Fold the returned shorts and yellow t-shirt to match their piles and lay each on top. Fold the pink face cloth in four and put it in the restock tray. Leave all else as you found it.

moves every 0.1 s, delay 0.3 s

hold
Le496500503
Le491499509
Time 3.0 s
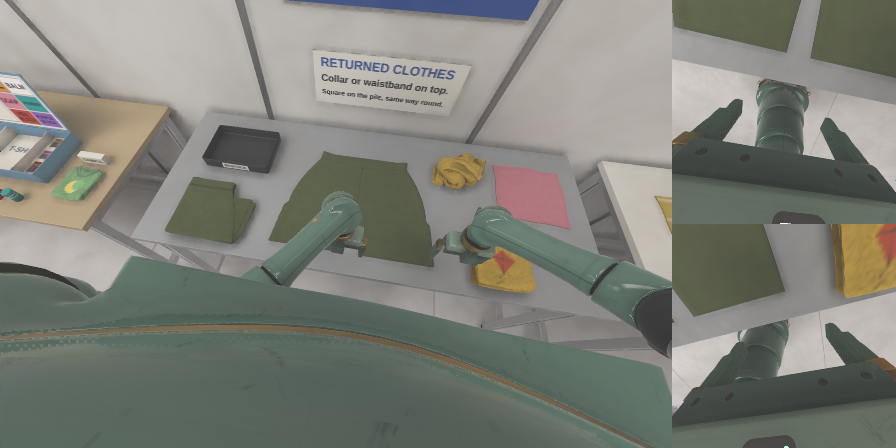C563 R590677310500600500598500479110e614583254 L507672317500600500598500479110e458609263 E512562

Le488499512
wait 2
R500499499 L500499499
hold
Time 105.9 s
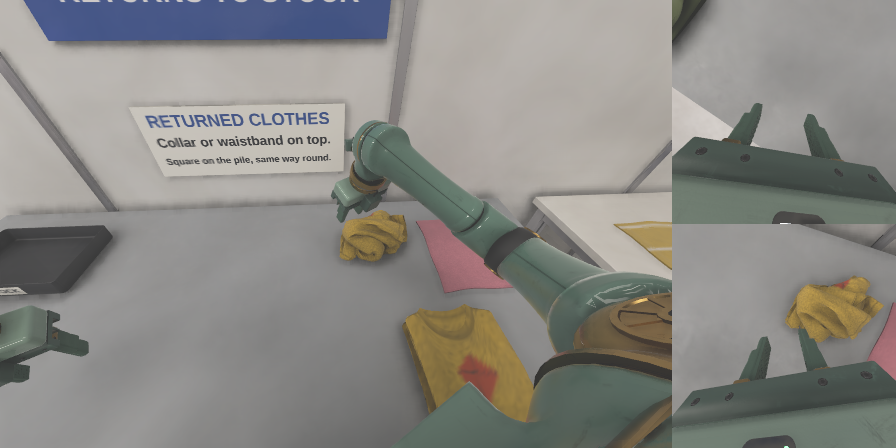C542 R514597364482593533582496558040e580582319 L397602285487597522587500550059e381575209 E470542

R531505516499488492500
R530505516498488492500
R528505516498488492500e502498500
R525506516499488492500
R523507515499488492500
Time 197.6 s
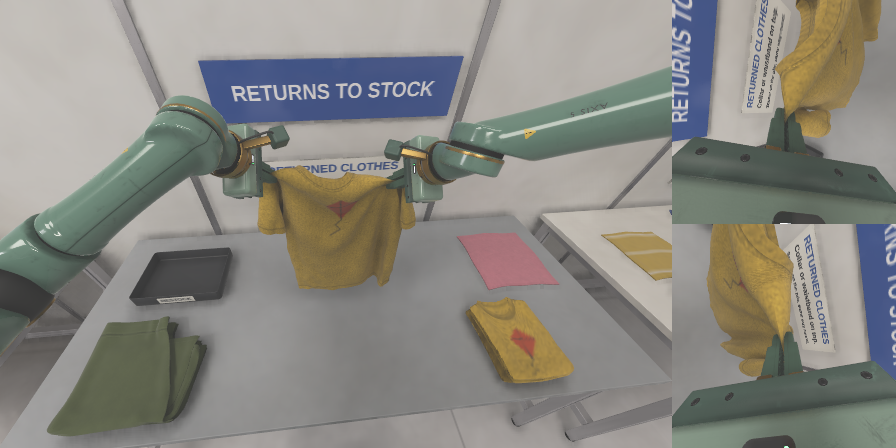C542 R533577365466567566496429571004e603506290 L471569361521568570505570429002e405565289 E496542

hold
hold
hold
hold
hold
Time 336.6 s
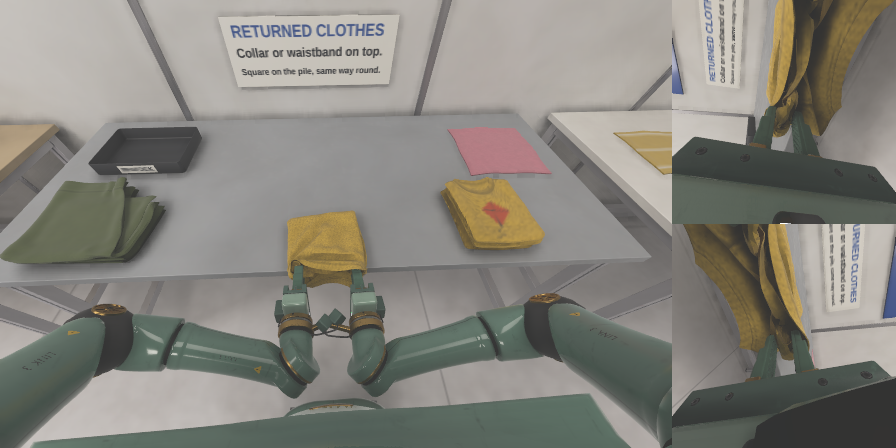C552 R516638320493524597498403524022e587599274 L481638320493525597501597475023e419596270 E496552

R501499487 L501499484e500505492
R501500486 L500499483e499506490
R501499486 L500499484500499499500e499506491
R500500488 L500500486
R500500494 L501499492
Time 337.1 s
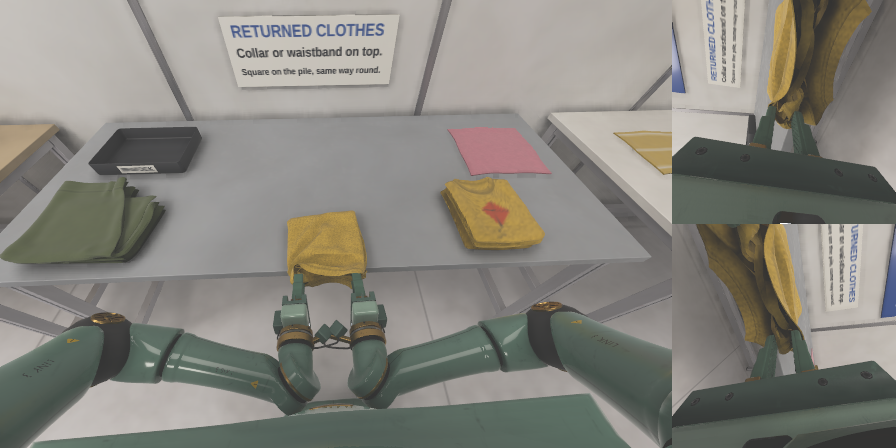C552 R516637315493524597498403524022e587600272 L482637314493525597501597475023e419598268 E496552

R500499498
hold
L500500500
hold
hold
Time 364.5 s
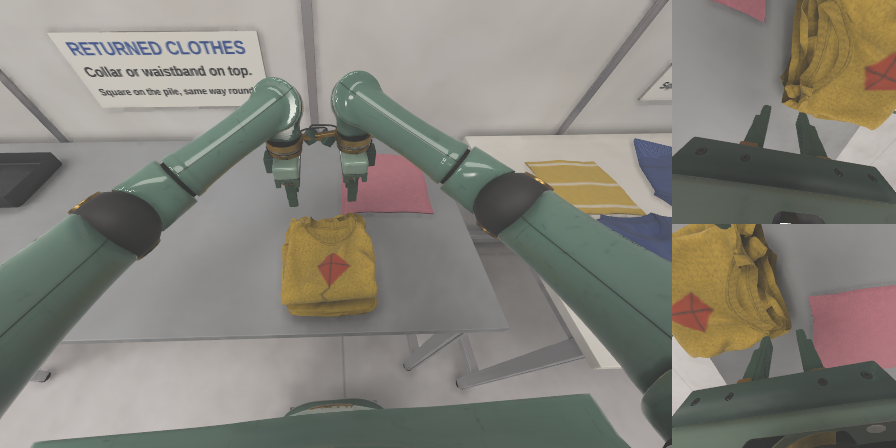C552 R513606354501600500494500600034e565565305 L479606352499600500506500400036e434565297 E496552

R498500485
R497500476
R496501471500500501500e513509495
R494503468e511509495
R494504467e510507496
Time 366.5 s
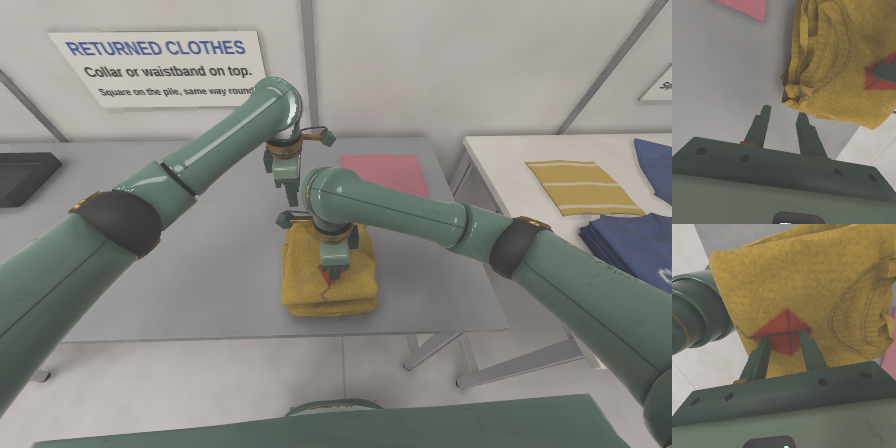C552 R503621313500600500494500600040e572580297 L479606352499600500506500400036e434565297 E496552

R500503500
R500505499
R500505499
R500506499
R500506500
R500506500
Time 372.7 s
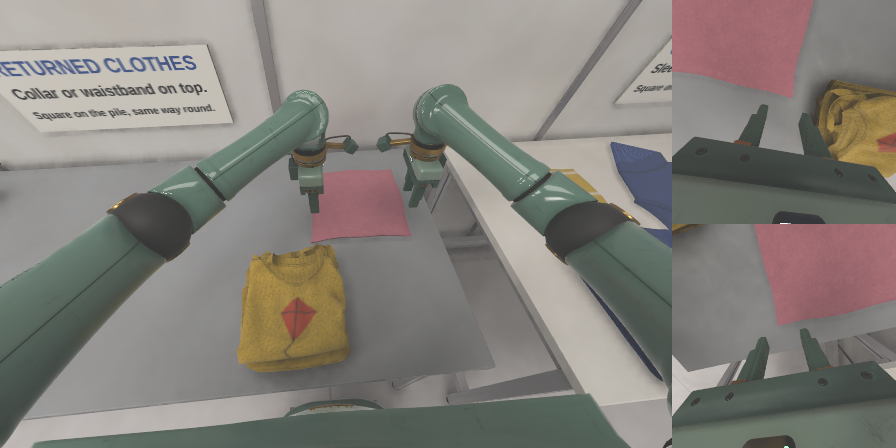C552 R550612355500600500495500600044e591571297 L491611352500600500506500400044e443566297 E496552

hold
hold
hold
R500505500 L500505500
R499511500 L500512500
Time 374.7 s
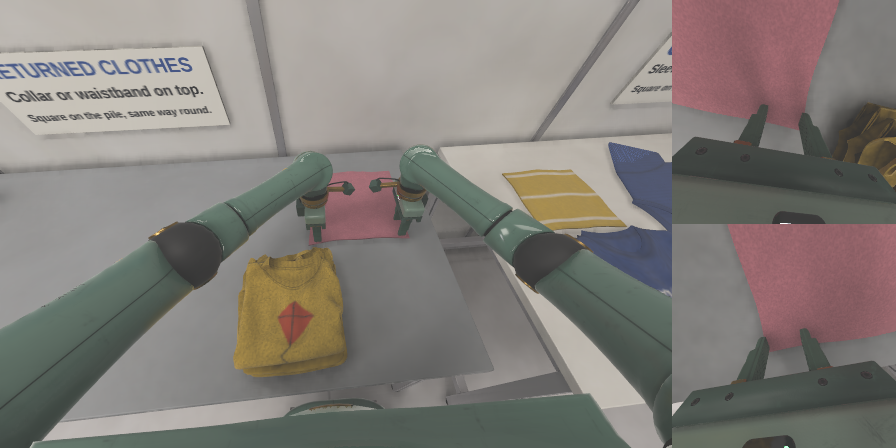C552 R549643356500600500494500600044e583583292 L491643352500600500506500400044e453575292 E496552

hold
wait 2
R500500500
R500502500
R500503500
R500503500
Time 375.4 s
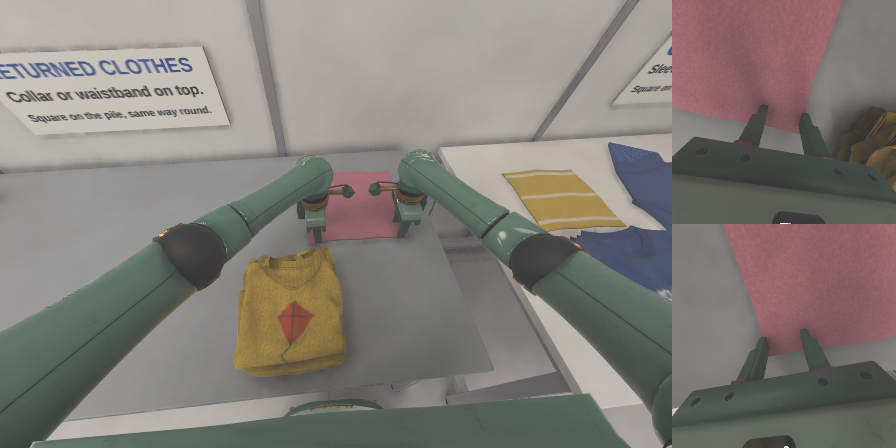C552 R549645356500600500494500600044e583584292 L491644353500600500506500400044e453575292 E496552

R500503500 L500502500
hold
hold
hold
R500503500
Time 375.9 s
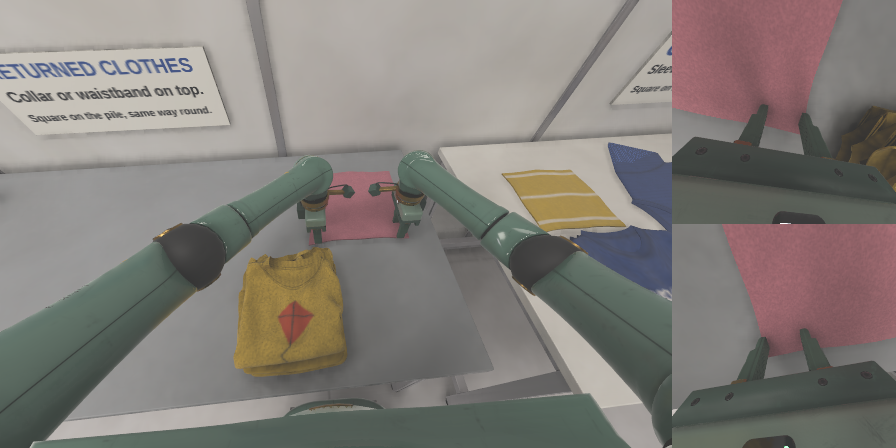C552 R549645357500600500494500600044e582584293 L491644353500600500506500400044e453575293 E496552

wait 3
R500503500500500500490 L499502500500500500490
R500503500500500500490 L499503500500500500490
R500503499500500500490 L499503499500500500490
R501504499499500500490 L499502499499500500490
R501504499499500500490 L499503499499500500490
R501503499499500499490 L499503500500500500490
R501503499500500499490 L499502500500500501490
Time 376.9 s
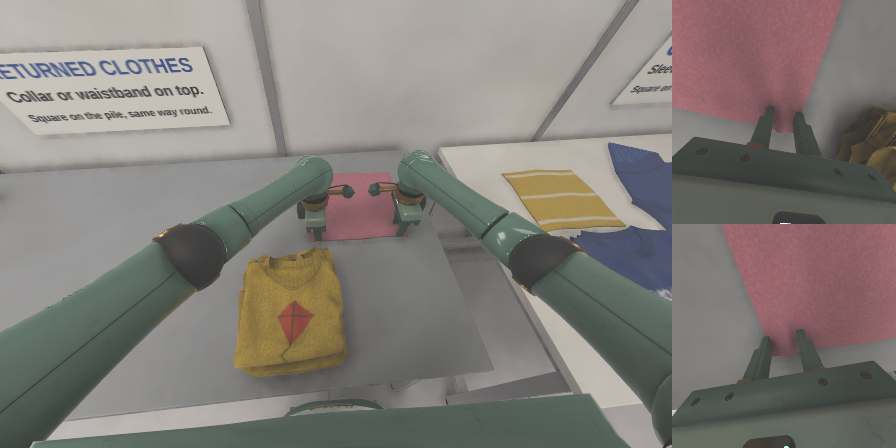C552 R549645357500600501494499600032e582584293 L491644353500600501506501400025e453576293 E496552

R501504499500500500493 L499503499499500501492
R501504499500500500493 L499503499499500500493
hold
hold
L498503499500499501500
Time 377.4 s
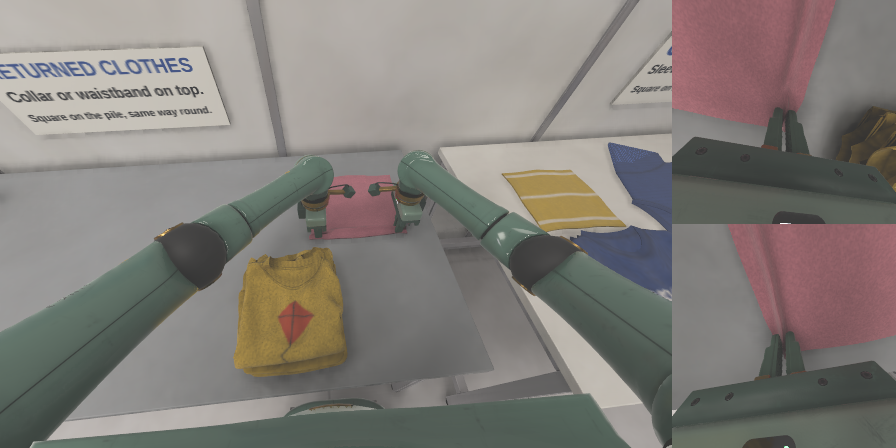C552 R549645357499600501494499600007e582584293 L491644353500600500506500400006e454575293 E496552

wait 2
R501503499
hold
R501504499
L498502499
hold
L498503499
hold
R501503499
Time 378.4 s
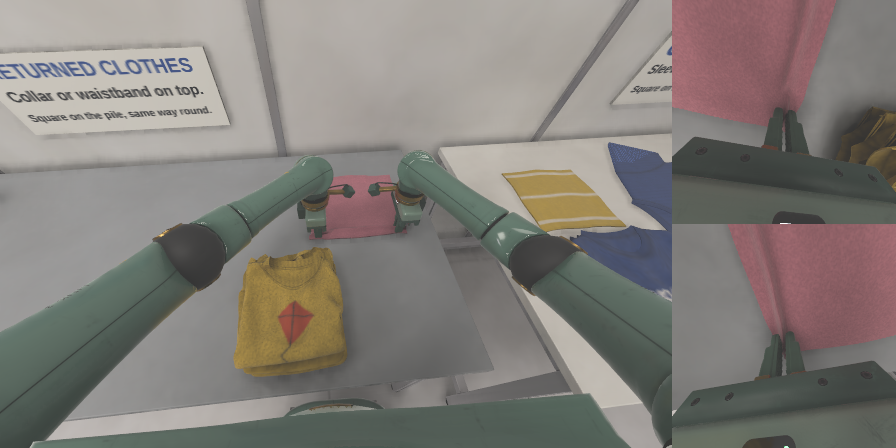C552 R549645357500600501494499600007e582584293 L491644353500600501507501400006e453576293 E496552

hold
R501504499
hold
hold
hold
hold
hold
R501503499 L498504499
hold
R501504499 L498503499
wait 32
R501497499 L498497500500500501500
R501490499501500500500 L498490500501500501500
R501480500502500500495 L498482500502500501500
R500473500503500500500 L498476499503501501500
R499470501503501500500 L498472500504500500500
R498470501503501500500 L497471501504500500500
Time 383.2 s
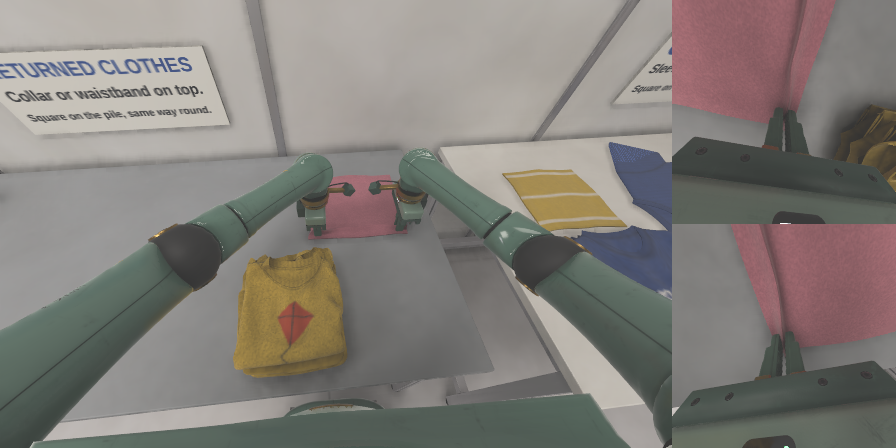C552 R549642356500600502494498600006e584583292 L491641353500600502506502400005e451576292 E496552

R497469501504500500500 L496470501504500501500
R496470500504500500500 L496470500503500501500
R495470500504500500500 L495470500503500501500
R494470500504500500500 L494470500504500500500
R493470500504500500500 L493469500504500500500
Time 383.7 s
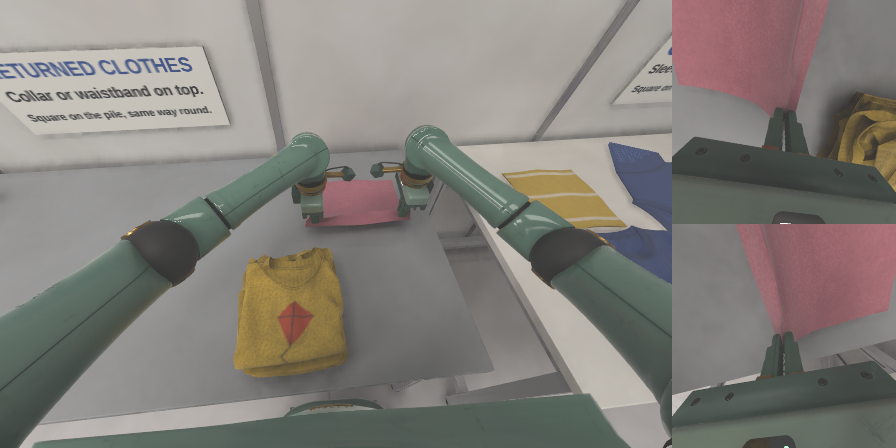C552 R548627357500600508494492599004e589580293 L490627353499600509506509401005e443575293 E496552

R493470500504500500500 L493469500504500500500
R493470499504500500500 L493470499503500501500
R492470499504500500500 L492471499503500501500
R491470499504500500500 L492471499503500500500
R490470498503500501500 L490470498503500500500
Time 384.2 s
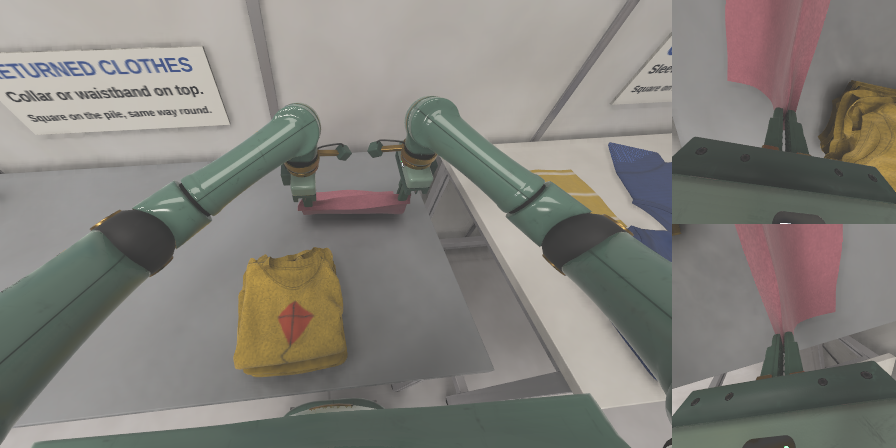C552 R545611357499599515494485599004e591575295 L487611353499599516506516402005e436571295 E496552

R490470498503500501500 L489470497503500500500
R489471498503500500500 L489471497503500501500
R488472497503500500500 L488473497503500501500
R486473496503500500500e494487507 L487473497
R485475495 L485474495501500500500
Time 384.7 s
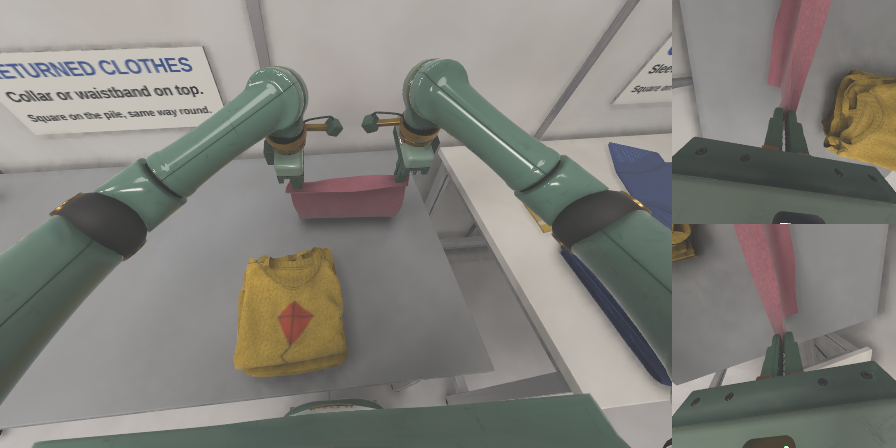C552 R540595356499598522494478597004e591567299 L482595352499597522506522403005e429565297 E496552

R484476494501500500500 L484476493
R483477492 L482478492
R482479491 L482479492
R484483492 L484484492
R488488494 L488488494
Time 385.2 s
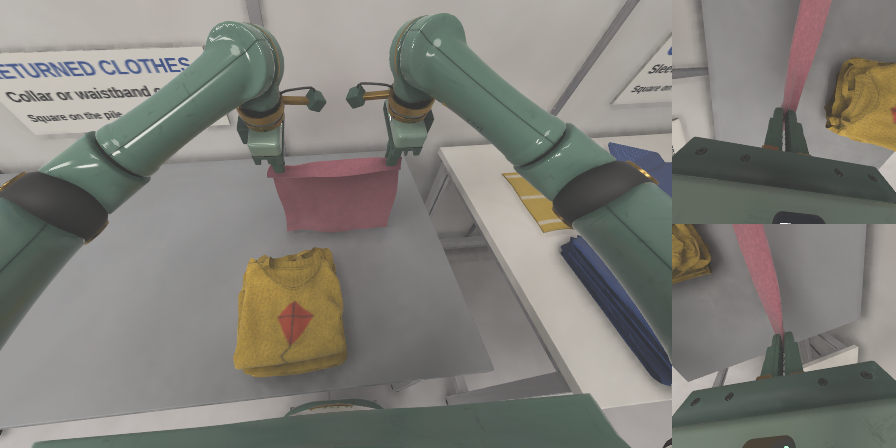C552 R532582354499597525494475597004e588558303 L474582350498597526506526403005e421556297 E496552

R494494497 L493494497
hold
hold
R500499499501500500500
R500499499 L500499499
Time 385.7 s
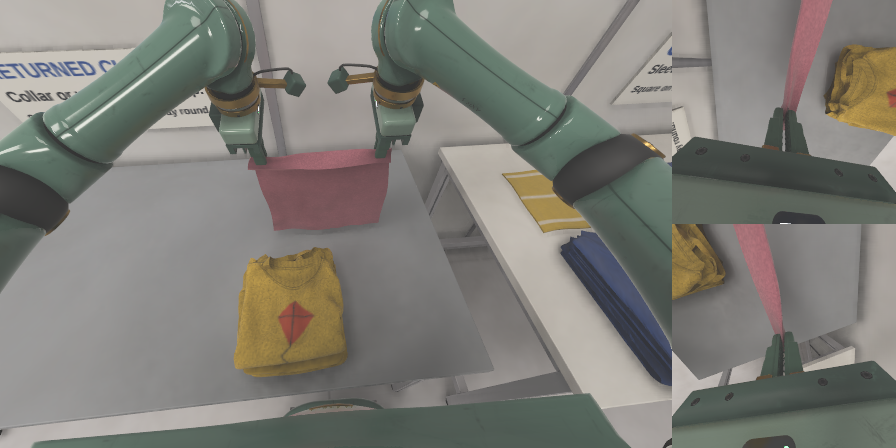C552 R526576351499597524494476597004e585551306 L468575348498597525506525403005e414551296 E496552

hold
hold
hold
hold
hold
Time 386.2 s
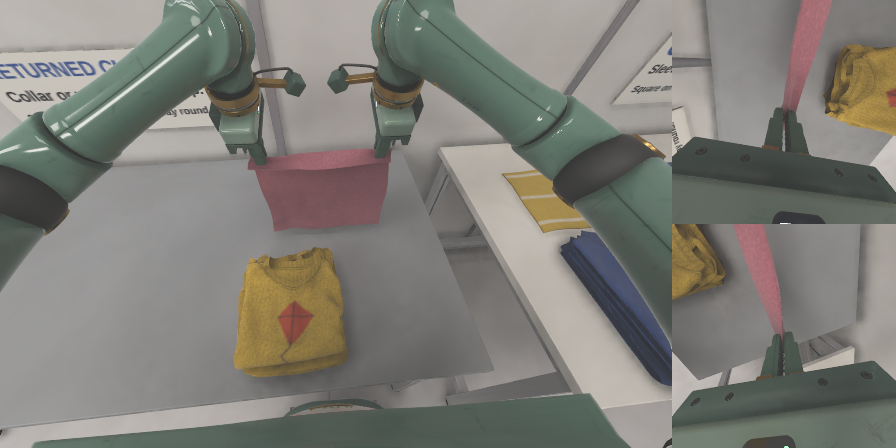C552 R526576351499597525494475597004e585551306 L468575347498597525506525403005e414550296 E496552

hold
hold
hold
hold
hold
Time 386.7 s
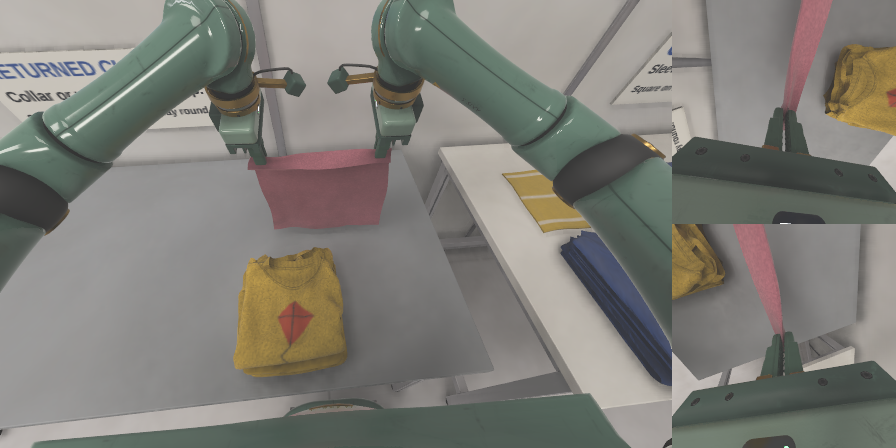C552 R526576351499597525494475597004e585551306 L468575347498597525506525403005e414550296 E496552

hold
hold
hold
hold
hold
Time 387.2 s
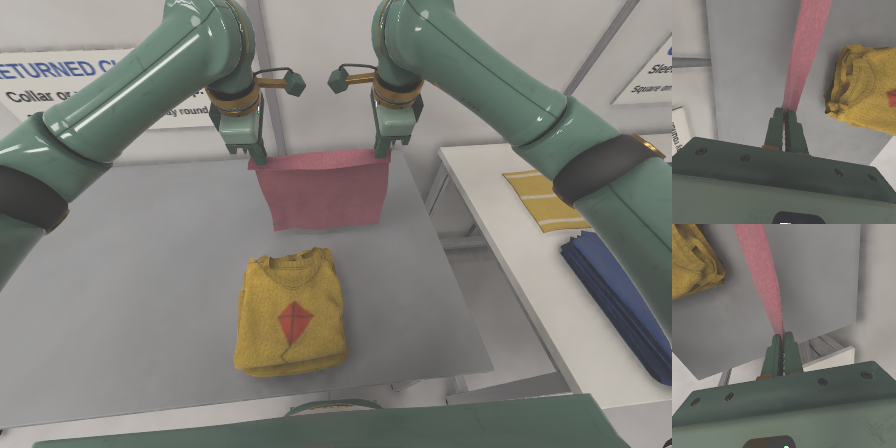C552 R526576351499597525494475597004e585551306 L468575347498597525506525403005e414550296 E496552

hold
hold
hold
hold
B500501500
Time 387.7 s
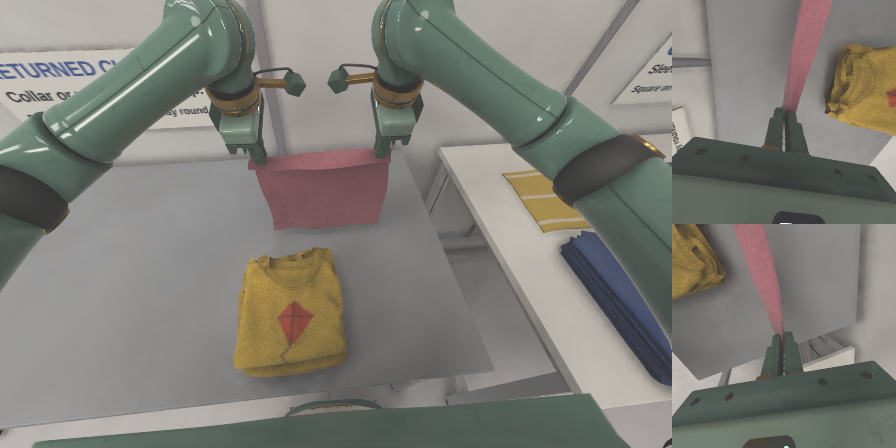C552 R526576351499597525494475597004e585551306 L468575347498597525506525403005e414550296 E496552

B500504500
B500509500
B500514500
B500520500
B500525500
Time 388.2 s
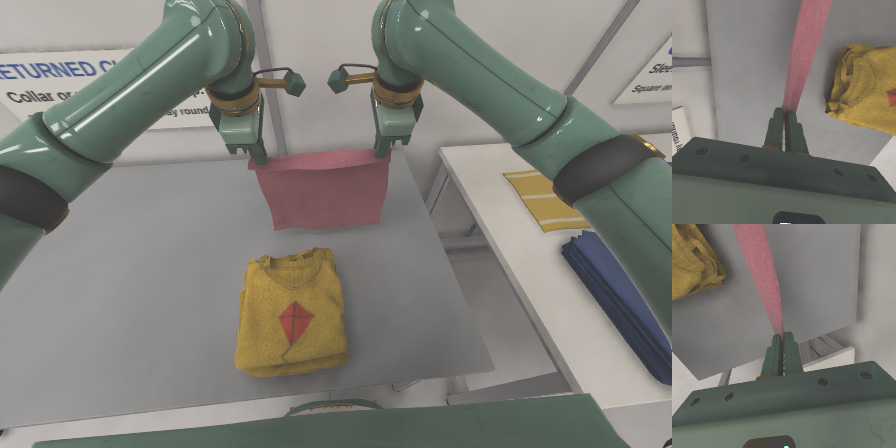C552 R526576351498597525494475597004e584551306 L468575347498597525506525403005e413550296 E496552

B500530500
B500535500
B500540500
B500544500
B500547500
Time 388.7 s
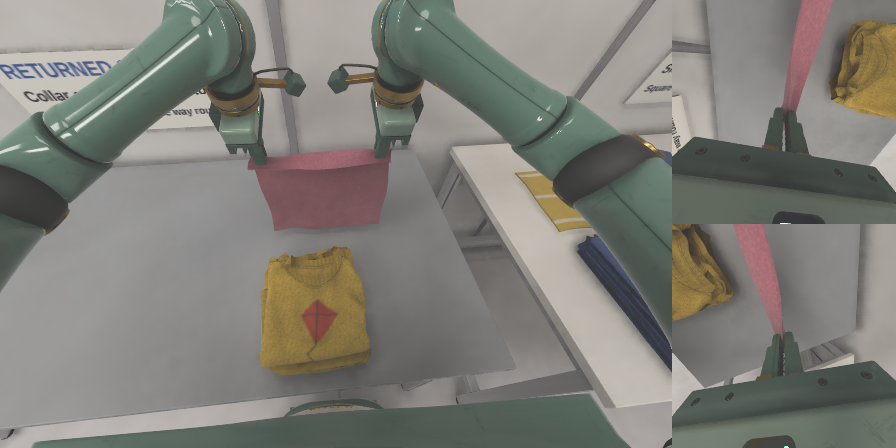C552 R526576351498597525494475597004e586551306 L468575347498597525506525403005e415550296 E496552

B500551500
B500555500
B500558500
B500560500
B500562500
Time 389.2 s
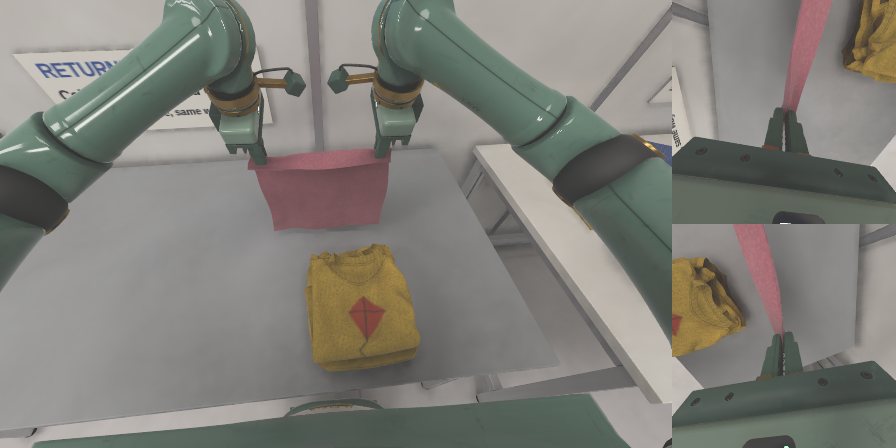C552 R526576351498597525494475597004e587551306 L468575347498597525506525403005e416550296 E496552

B500565499
B499566499
B499567500
B500567500
B500568500
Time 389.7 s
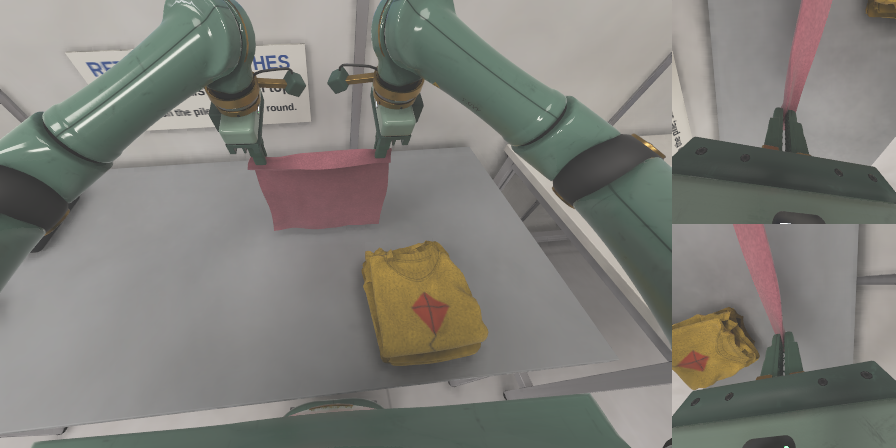C552 R526576351498597525494475597004e585551306 L468576347498597525506525403005e413550296 E496552

B500567500
B500566500
B500565500
B500564500
B500562500
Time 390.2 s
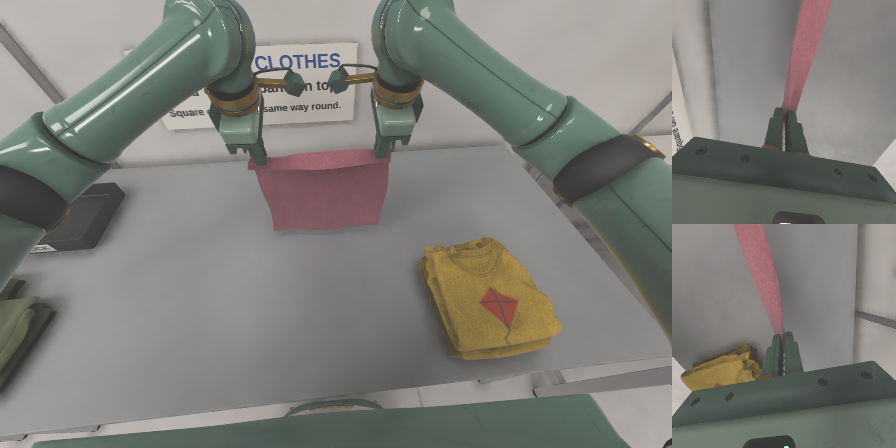C552 R526576351499597525494475597004e589551306 L468576347498597525506525403005e417550296 E496552

B500559500
B500556500
B499553500
B499549500
B500545500
